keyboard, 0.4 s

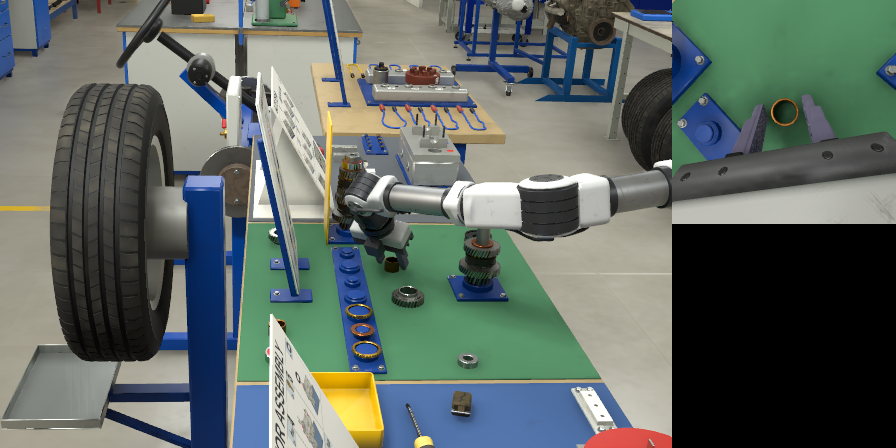R 141 725 1568, 29 82 50, 86 -1 -50, 43. Base. Camera 748, 1 38 92, 100 -4 0

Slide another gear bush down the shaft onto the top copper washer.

> x40
